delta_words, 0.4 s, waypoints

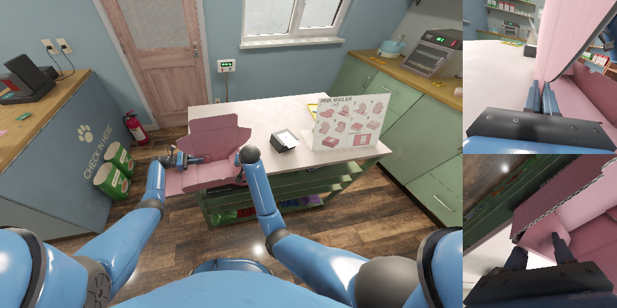R 58 633 458, -4 90 43, -97 -13 18, 48. L -162 651 512, 99 5 15, 15 -1 -99, 9. Base. Head 0 50. Camera 1558, 0 77 64, 100 0 0

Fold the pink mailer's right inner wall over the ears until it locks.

R left 3 down 4 away 11 ccw 7 tipright 3 close 2 L right 1 down 1 near 1 cw 1 close 3 B500500500 E500500
